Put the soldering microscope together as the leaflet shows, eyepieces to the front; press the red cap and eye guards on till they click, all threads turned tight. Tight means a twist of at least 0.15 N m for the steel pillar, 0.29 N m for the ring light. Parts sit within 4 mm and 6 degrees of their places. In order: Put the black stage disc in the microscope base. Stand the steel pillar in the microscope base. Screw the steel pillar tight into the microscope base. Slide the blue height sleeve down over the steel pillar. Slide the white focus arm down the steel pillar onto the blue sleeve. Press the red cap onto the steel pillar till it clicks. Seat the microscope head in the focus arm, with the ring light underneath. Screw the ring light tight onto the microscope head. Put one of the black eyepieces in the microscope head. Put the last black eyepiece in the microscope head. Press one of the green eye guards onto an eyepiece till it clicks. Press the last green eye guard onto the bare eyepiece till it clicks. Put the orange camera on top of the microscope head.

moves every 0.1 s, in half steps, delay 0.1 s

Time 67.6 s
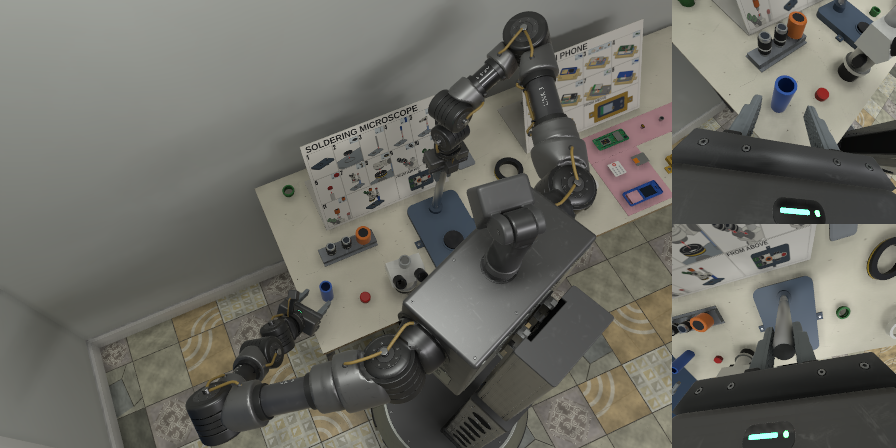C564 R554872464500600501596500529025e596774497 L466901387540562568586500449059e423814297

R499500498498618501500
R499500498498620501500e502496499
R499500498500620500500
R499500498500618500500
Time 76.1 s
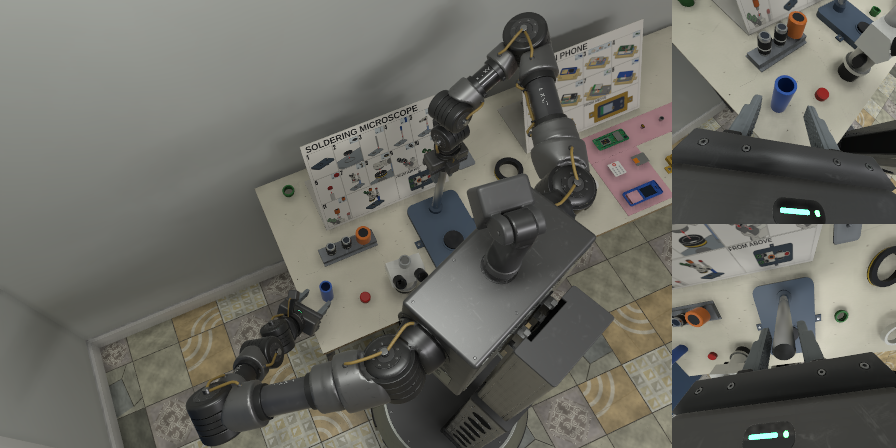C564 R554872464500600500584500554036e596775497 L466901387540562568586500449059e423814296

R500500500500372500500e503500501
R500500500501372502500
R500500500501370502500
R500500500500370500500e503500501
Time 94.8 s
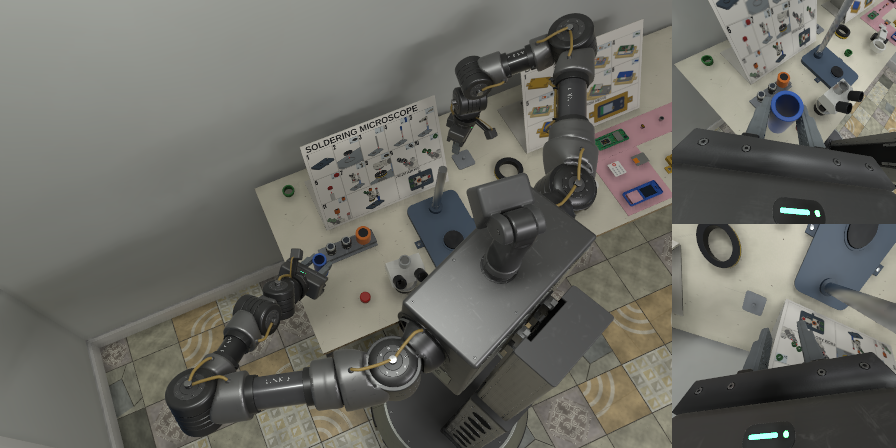C564 R569874490500600499450499413036e623777496 L472860398540562568586500449034e419793299

hold
B500500497
B500500489
B500500477
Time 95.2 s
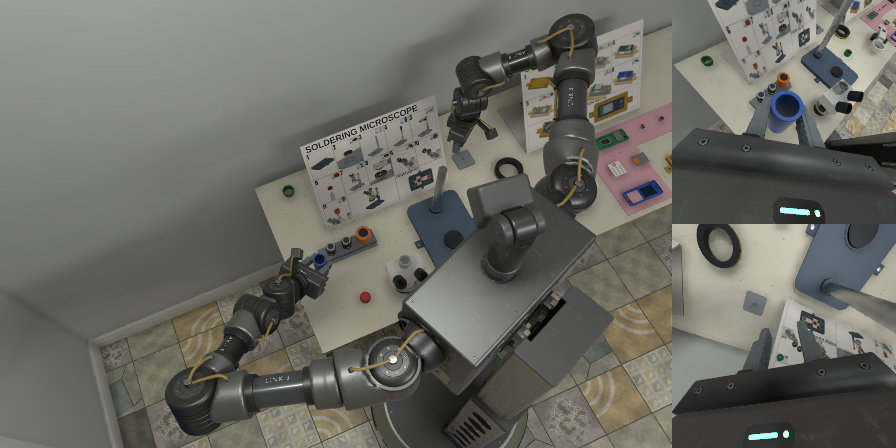C564 R570874490500600500450500414036e623777496 L473860398540562568586500449034e419793299

R503500501 B500500464
L503498503 B500500453
R504500500 B500500443
L503500503 B500500435
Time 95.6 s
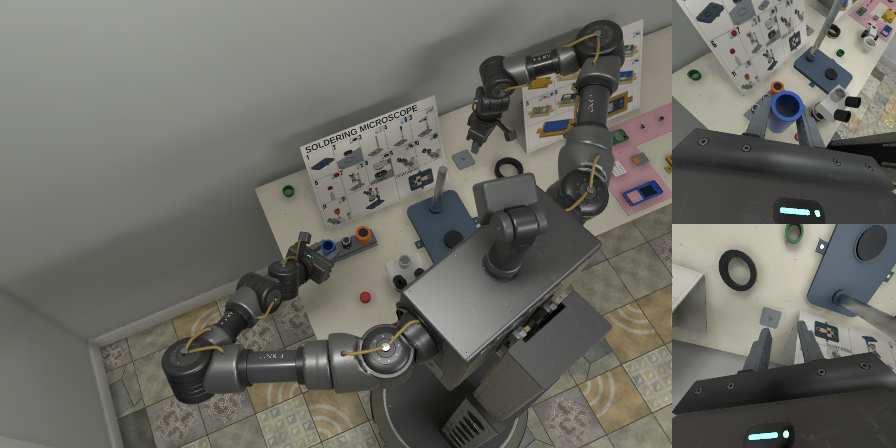C564 R586874489500600500440500420036e637777490 L479860409547562563580500440034e415793314

R502500499 B500500428
R502500499 B500500424
B500500422
R502500499 B500500420
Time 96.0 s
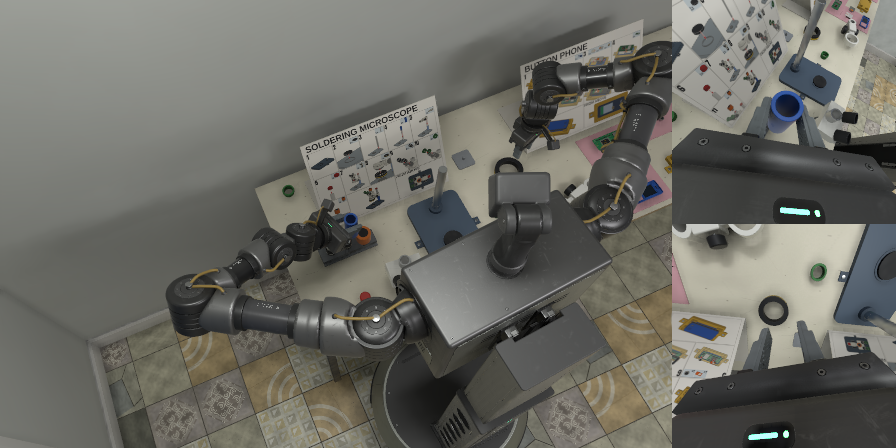C564 R617874483499600500424499434036e666777473 L495860427560562551565500424034e412793347

B500500422
B500500425
B500500431
B500500437
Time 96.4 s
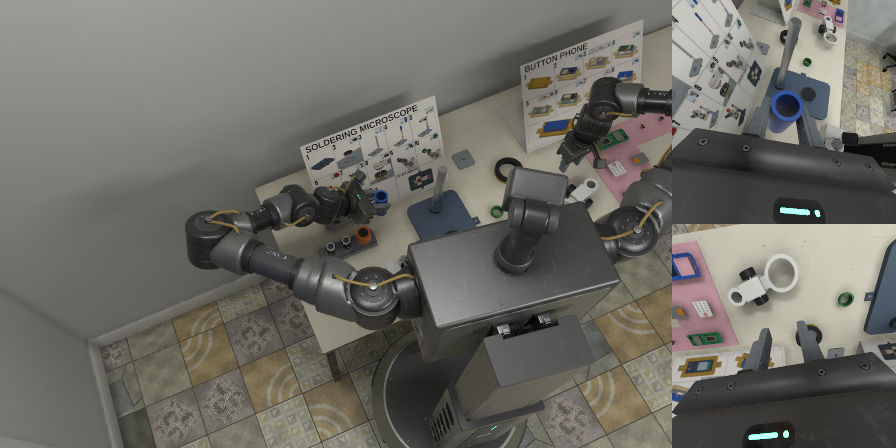C564 R647874469499600500412499453036e693777448 L516860442570562536546500411034e417793383

B500500447
B500500457
R498498501 L497498499 B500500469
R496498502 B500500481
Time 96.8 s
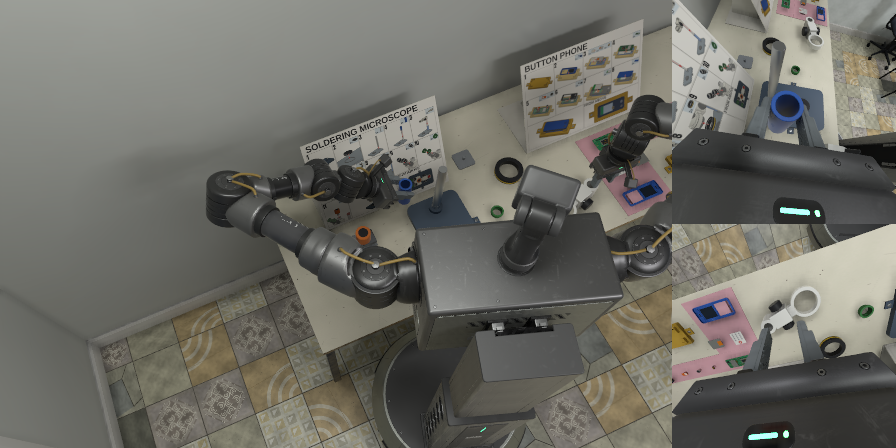C564 R665874456499600500406499467036e708777427 L531860449574562526532500405034e425793408

B499500492
R496500502 L496500500 B490500497
B476500496
B460500492
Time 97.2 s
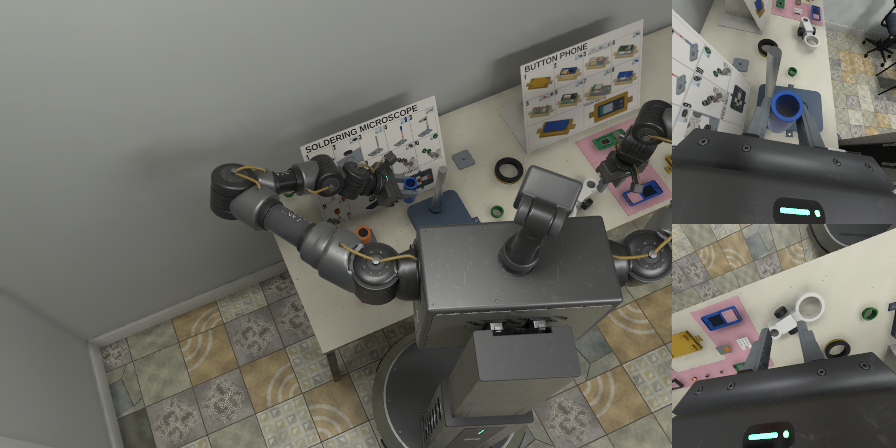C564 R667875452499600499405499469036e711777421 L533861449575562523530500405034e427793412

B450500489
R502494488 L503494486 B444501488
B445501488
B452500490
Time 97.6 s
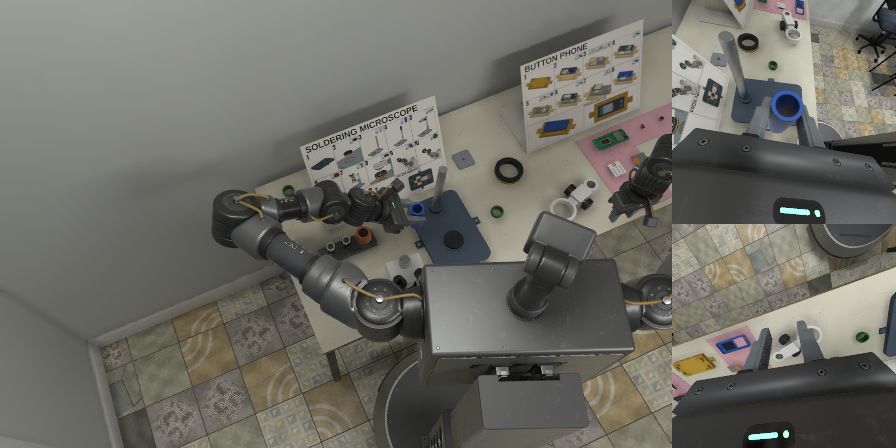C564 R671874426499600500404499472036e713777398 L538860427576562521527501404034e430793396

B465500495
B480500496
hold
hold
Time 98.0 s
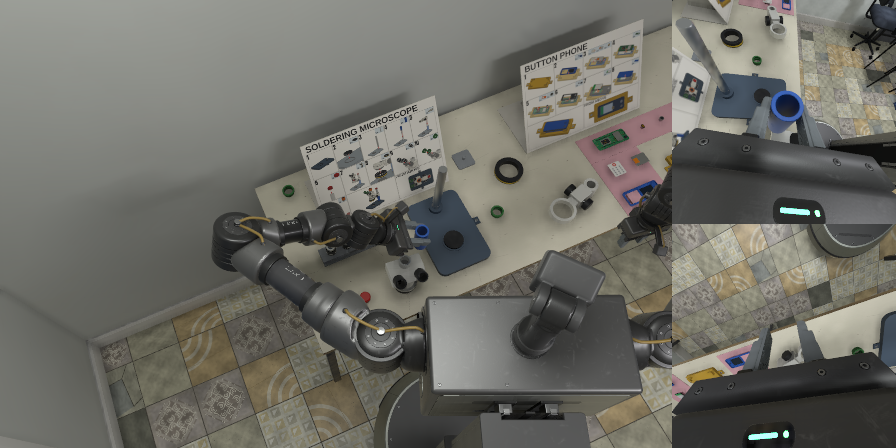C564 R673874411499600501403500474036e715777379 L539860414576562520525501403034e431793383

hold
hold
hold
hold
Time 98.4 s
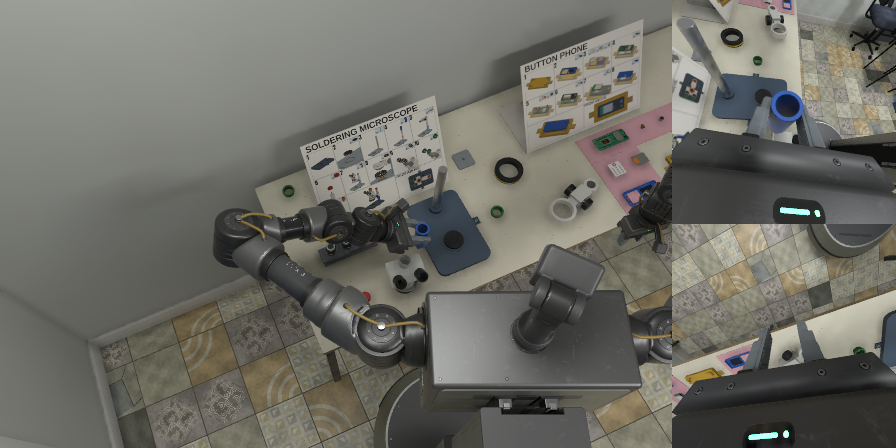C564 R673874413499600500403499474036e715777379 L539860416576562520525500403034e431793383

L500500500
hold
hold
hold
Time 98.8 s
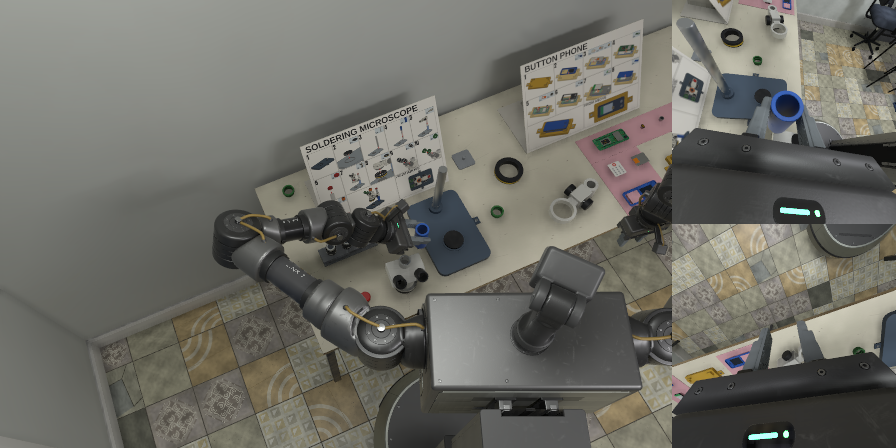C564 R673874413499600500403499474036e715777379 L539860416576562520525500403034e431793383

hold
R496508511503486497540 L506484515500498500500
R492518527505470491540 L513470536
R487530545509450485540 L524454564500496500500
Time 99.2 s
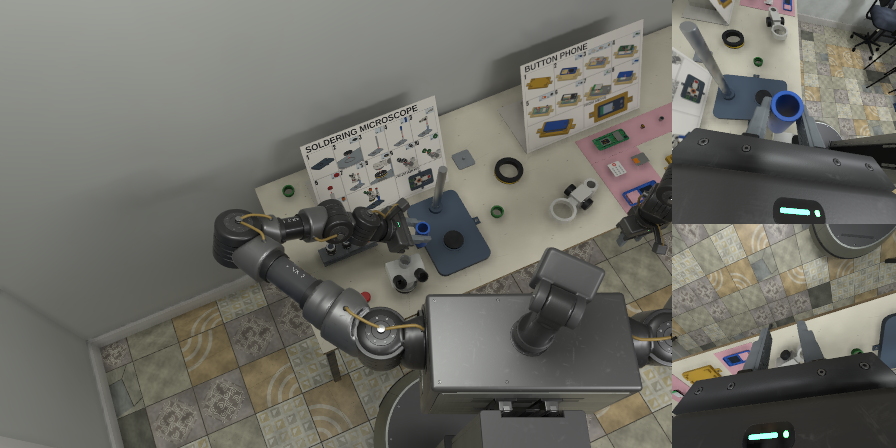C564 R672875414501600501405501468037e714777380 L540858417576562521526500403034e432792384

R482538558511436480540 L530444585500492500500
R478546571510422474540 L535442596500492500500e544458551
R477550578508412468537e427536578 L538448601500490500500e554462553
R474552581504408463500 L541460609500490500500e559470555
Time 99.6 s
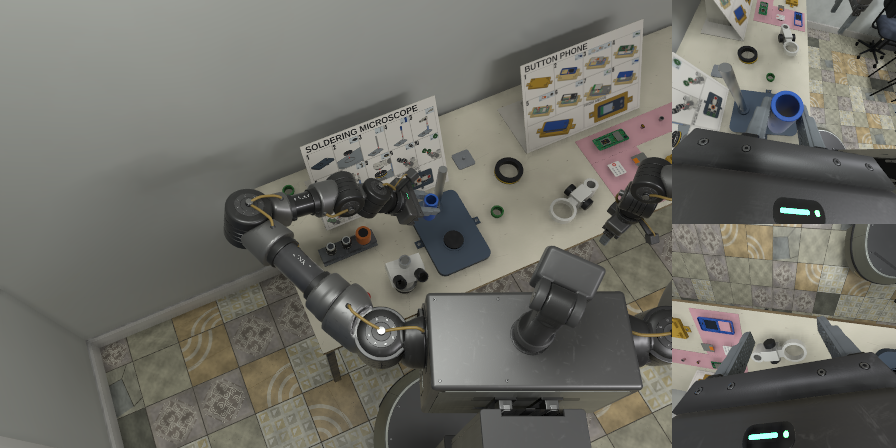C564 R669883426513599511430517430095e705780391 L546848433575562523530500405034e438786392

R473554584502408460500e417552569 L542474612500490500500e563484555
R472552586498410455500e412552563 L541488609502490499500e565494548
R473554584494410452500e405556557 L536502598502490499500e563502544
R472550582489412450500e402558549 L526508576e550508535
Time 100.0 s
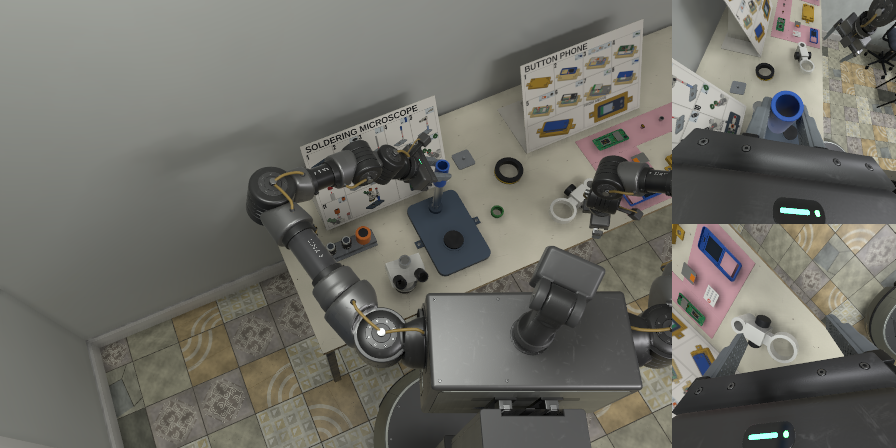C564 R663894442529593524491527404110e688789405 L554844455573562528536500407034e451782403

R473548579488418448500e406562539 L516510552500496500500
R477542571487428451500e416558528 L509504526
R480536559488442457500e427552519 L503502507
R486524543490458467500e449542509
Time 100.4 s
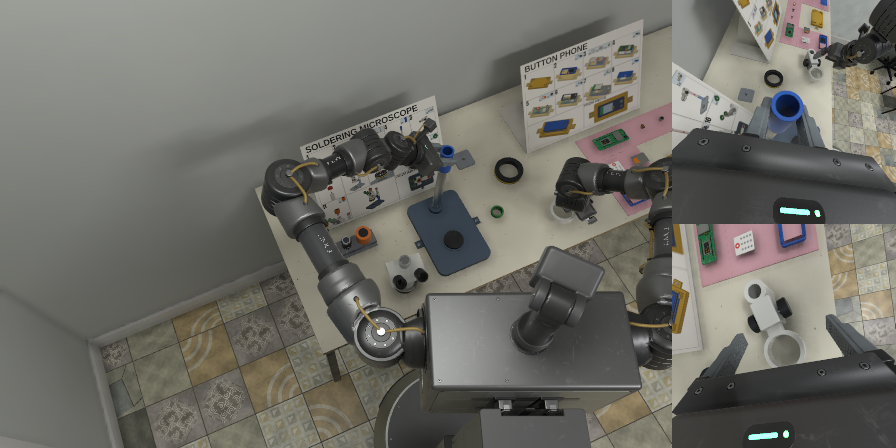C564 R658903457543583535549512413110e670801413 L557845465573562530538500408034e458783408

R491518530492472477500
R498508516495484489500
R501502506498494496500 L500500500
hold
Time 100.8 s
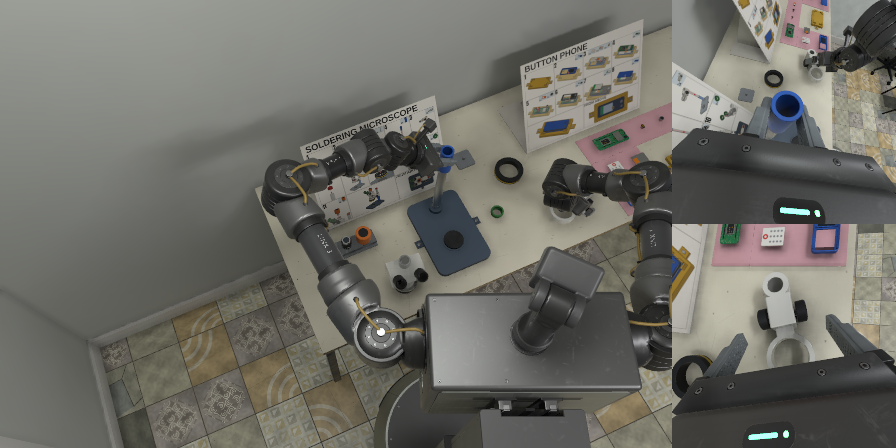C564 R657906463547579539564500423110e661807415 L557845464573562530538500408034e458783408

hold
hold
L500502500501498502500
L498504501
L496506502
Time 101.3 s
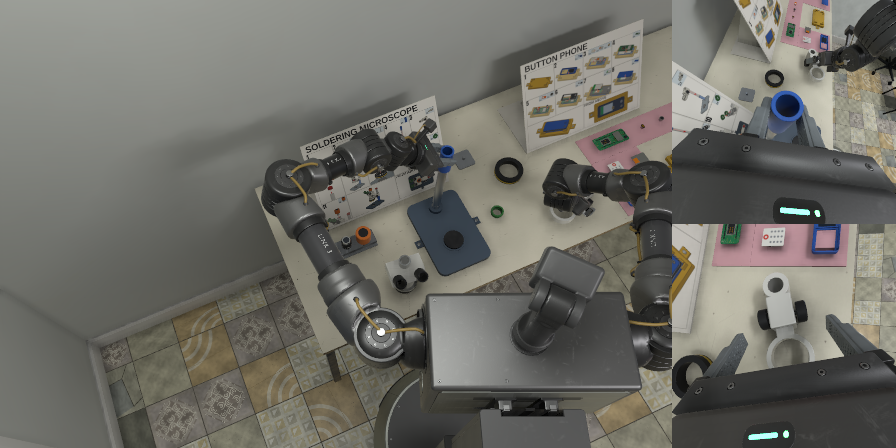C564 R657906463547579539564500423110e661807415 L557846465572562531539500408034e459783408

L496510502
L498510501
L500510500
L502508499
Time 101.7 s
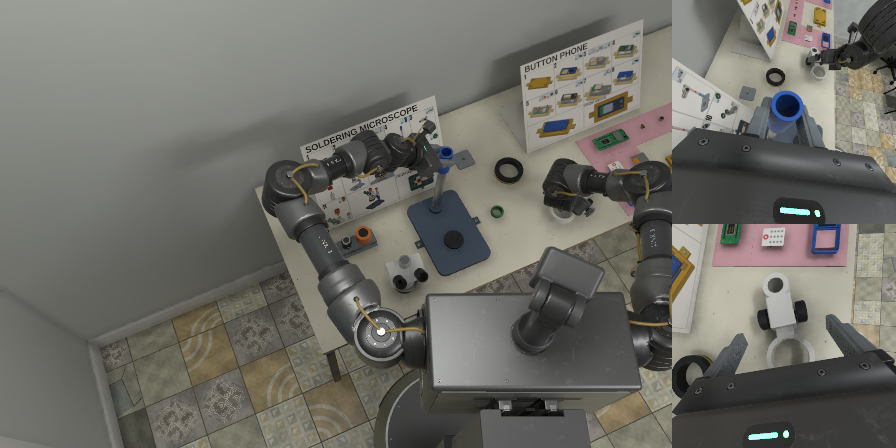C564 R657906463547579539564500423110e661807415 L557848465572562531539500408034e459784408

L501510497
L499510498
L500510500
L500508500
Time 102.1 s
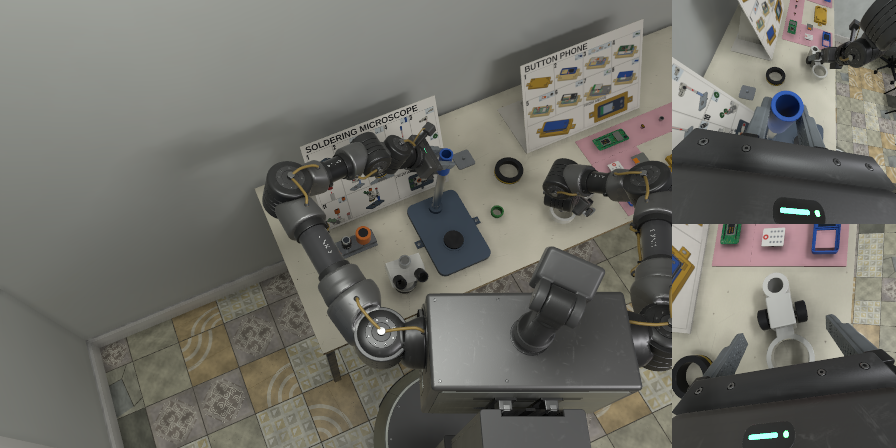C564 R657906463547579539564500423110e661807415 L557850465572562531539500408034e459785408

hold
hold
hold
L500520500
L500546500
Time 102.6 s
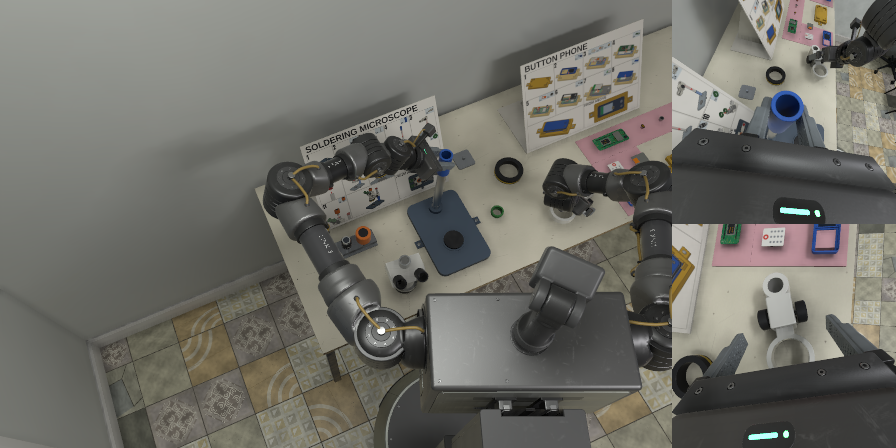C564 R657906463547579539564500423110e661807415 L557850465572562531539500408034e459786408

L500572500
L500584500e512548503
L499592498
L499592498
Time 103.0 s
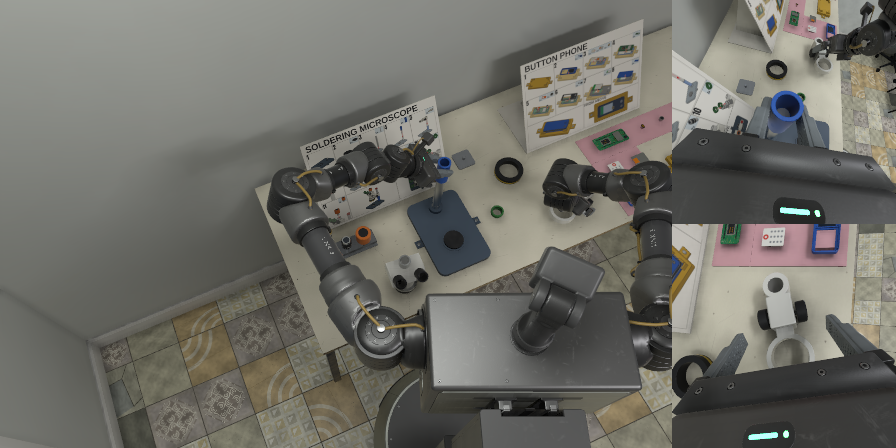C564 R657906463547579539564500423110e661807415 L557863465572562531539500408034e461794409

L499592498
L499592498
L499592498e526556500
L499590498
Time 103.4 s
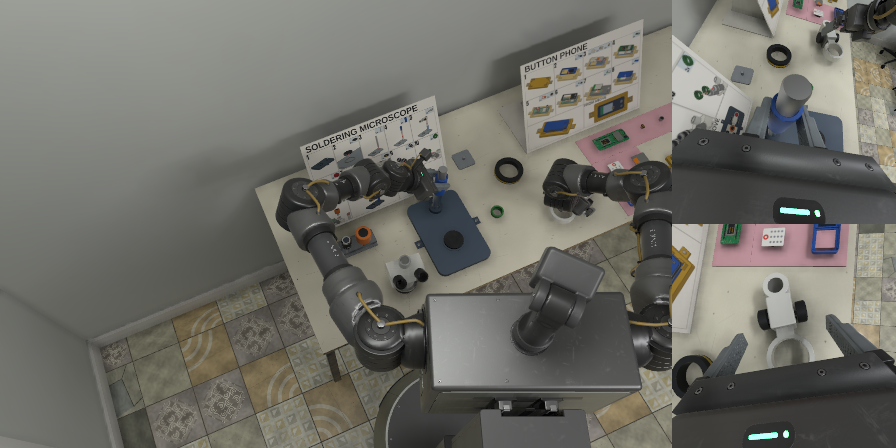C564 R657906463547579539564500423110e661807415 L557881465572562531539500408034e464806409

L500578500
L499568498
L500546500
L499532498
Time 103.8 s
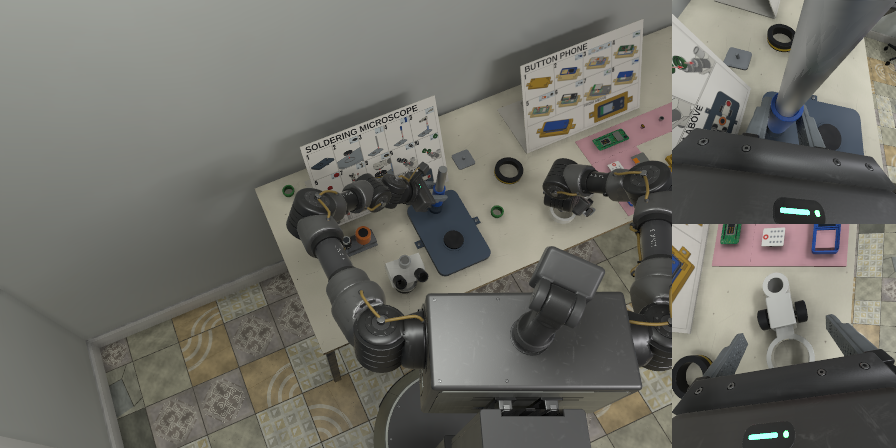C564 R657906463547579539564500423110e661807415 L557897465572562531539500408034e469817408

L500520500
L500516500
L500510500
hold
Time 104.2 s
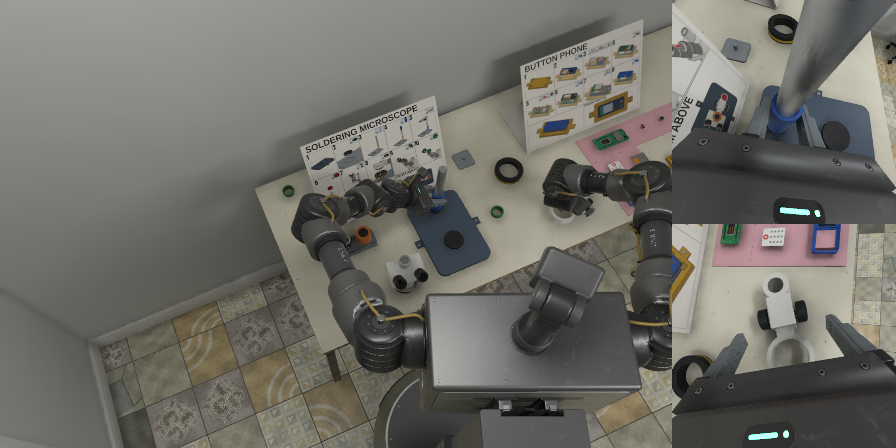C564 R657906463547579539564500423110e661807415 L557903465572562531539500408034e471821407

hold
R506514508 L497502499499500503512
R513528516e503528492
R520538520e505542487 L500502500
